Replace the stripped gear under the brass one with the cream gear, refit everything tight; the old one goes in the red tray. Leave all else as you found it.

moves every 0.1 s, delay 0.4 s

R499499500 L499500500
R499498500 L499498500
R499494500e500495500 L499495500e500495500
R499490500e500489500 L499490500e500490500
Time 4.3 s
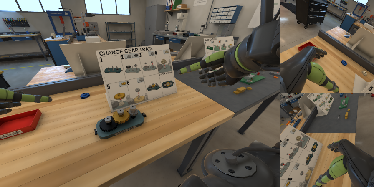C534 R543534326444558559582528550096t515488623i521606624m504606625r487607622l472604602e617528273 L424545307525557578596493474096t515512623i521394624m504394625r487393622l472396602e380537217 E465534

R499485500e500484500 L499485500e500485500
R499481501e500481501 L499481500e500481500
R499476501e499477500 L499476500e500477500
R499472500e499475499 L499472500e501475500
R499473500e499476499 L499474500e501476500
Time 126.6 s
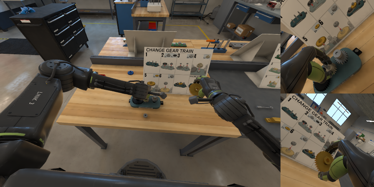C550 R575602340506587549512451586064t515506624i523586626m507585625r490543556l478542551e622596244 L510632348500600505478505403016t515470624i524439626m507438625r490457556l478458551e432558314 E504550

Ri500488499m499489498 L499499499
hold
hold
hold
hold
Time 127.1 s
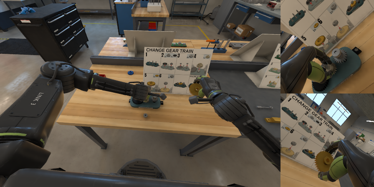C550 R575602340506587549512451586064t515506624i523586626m507585625r490543556l478542551e622596244 L510634348500600506478505403016t515470624i524439626m506438625r490457556l478458551e433560314 E504550

hold
Lt502490497i499506498m500505498
Lt500498500i500501500m500501500
Lt500502500i500498500m500498500
L499497499t500504500i500496500m500496500
L499487499t500507500i500491500m500492500r500501501l500501501
L498475499t500508500i500491500m500492500r500502504
L496465499t500504500m500495500l501502505
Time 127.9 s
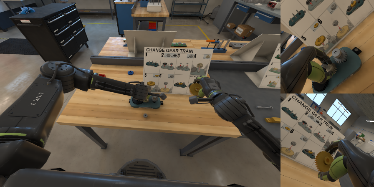C550 R575602340506587549512451586064t515506624i524585625m506585625r490543556l478542551e622596244 L510633348500600505478505403018t515471625i524438626m506437626r490457556l478458551e432560314 E504550

Re500499501 L493461498501499500500t500501500i499498500r500501507l501501504e491476499
L479466498504498500500t500499500l501501506e480478495
R497498499 L465474497507497499500r500500504e469486491
R486500501497498500500e492506511 L454483496508495499500r500500502l500501503e460493486
R474502503495497500500e486512523 L451486497509495498500r500500502e458495483
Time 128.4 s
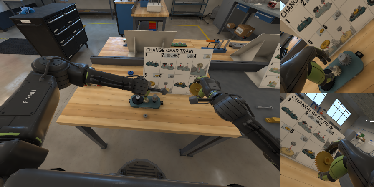C550 R574602339506587549512451586064t515506624i524585625m506585625r490543556l478542551e622596244 L510625348500600506478505403035t515479624i524428626m506429626r490459559l478460553e430555314 E504550

R463508505492495500500 L449492497509495499500l500500501e456502479
R458505507491494499500 L450488497510495499500e457501476
R455507506490494499500 L451490496510495499500e458502473
R455507506491494500500 L451490496510495499500e461501470
R455509506491494500500 L451490496510495499500e459503465
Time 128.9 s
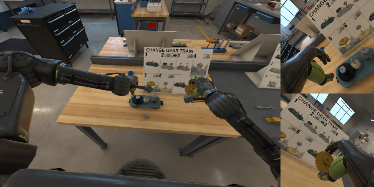C550 R567604340505590544509455589064t515506624i524585625m506585625r490543556l478542551e619599249 L489611347501598520486519403034t515478624i523428626m506428626r490459566l479461559e413548308 E504550

R455508506490494500500 L451489496510495499500e461504461
R455508506490493500500 L452490496509495499500e464506458
R456507507491493500500 L454490496509496499500e468504456
R456508507491494500500 L462492497508496499500e477504463
R456508507491494500500 L473494498506497499500
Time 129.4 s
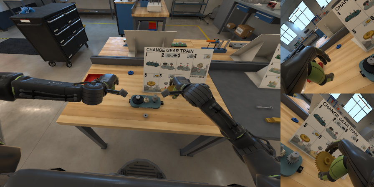C550 R544609343502596528498472596064t515507624i524586625m506585625r490543556l478542551e603605268 L463605346500593538495538408034t515478624i523428626m506428626r490459566l479461559e391549292 E504550

R458511506490494500500 L487496498
R463511506492495500500
R475515504495497501500
R488517501497498501500 L502499499
R497511499
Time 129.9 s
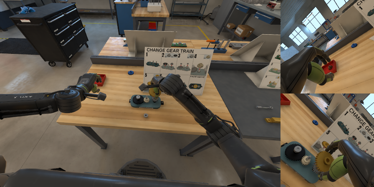C550 R520615347500599510486490598064t515507624i524586625m506585625r490543556l478542551e584606283 L444602345499587550502550413034t515478624i523428626m506428626r490459566l479461559e377551271 E504550

hold
hold
hold
hold
hold
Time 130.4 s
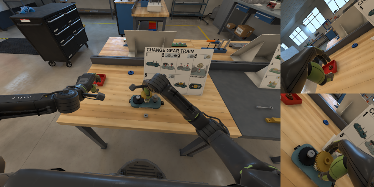C550 R510622348500600502481498598064t515507624i524586625m506585625r490543556l478542551e574607286 L444602345499587550502550413034t515478624i523428626m506428626r490459566l479461559e376551270 E504550

R502498499 L502498499
hold
L502498499
hold
R501498499 L501499499
hold
R502499499
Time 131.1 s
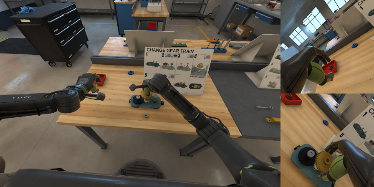C550 R510622348500600502481498598064t515507624i524586625m505585625r490543556l478542551e575607286 L444601345499587550502550413034t515478624i523428626m506428626r490459566l479461559e376551270 E504550

R504500499501501502500
R504501499501502503500
R503503499
R501504499
R501503499
R501503499
R501503499
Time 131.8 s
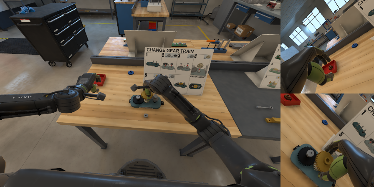C550 R511623348497600503483496598064t515507624i524586625m505585625r490543556l478542551e576608285 L444602345499587550502550413034t515478624i523428626m506428626r490459566l479461559e376551270 E504550

R501503499
R501502499
R501503499
R501503499
R501503499
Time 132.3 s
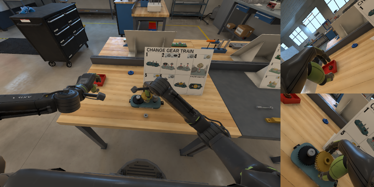C550 R511626348497600503483497599064t515507624i524586625m505585625r490543556l478542551e576609283 L444602345499587550502550413034t515478624i523428626m506428626r490459566l479461559e377551270 E504550

R501504499
R501503499
R501503499i498488499m501489498
R501503499
R501503499
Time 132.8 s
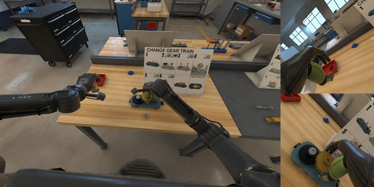C550 R511629348497600503483497599064t515507624i524586625m505585625r490543556l478542551e576610283 L444602345499587550502550413034t515478624i523428626m506428626r490459566l479461559e377551270 E504550

R501502499
R501502499
R501502499
hold
hold
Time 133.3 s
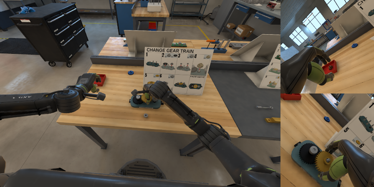C550 R511631348497600503483497599064t515507624i524586625m506585625r490543556l478542551e576611281 L444602345499587550502550413034t515478624i523428626m506428626r490459566l479461559e377551270 E504550

hold
R501498499
hold
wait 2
R501498499
hold
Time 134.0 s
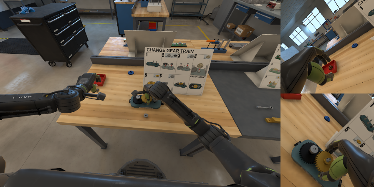C550 R511632348497600503483497599064t515507624i523586625m507585625r490543556l478542551e576611281 L444602345499587550502550413034t515478624i523428626m506428626r490459566l479461559e377551270 E504550

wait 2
R501499499t501520498i499490500m500491499
R501501499t500508500i500496500m500497500
Rt500499500i500501500m500501500
R501499499t500497500i500503500m500503500
R501488499t500496500i500505500m500505500
R500475498t500498500i500502500m500503500r500499502l500499501
R500466494500497500500t500494500i500506500m500506500r500498504
R500466488500494500500t500502500i500499500m500499500r500498510l501497509
R500478480499489499500t500509500i500496500m500496499r500499507l501498507
